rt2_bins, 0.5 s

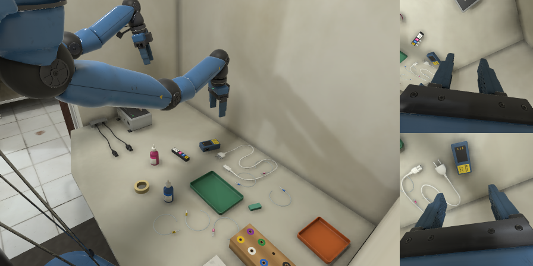R 723 -318 201, 5 -4 -100, 65 76 0, 76. L 747 51 348, 10 -22 -97, 94 35 2, 44. Base. Camera -173 -640 721, 75 34 -57, 43 -90 4

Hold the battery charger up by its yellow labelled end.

0 128 128 91 128 128 128 49 128 128 91 128 128 128 136 128 128 128
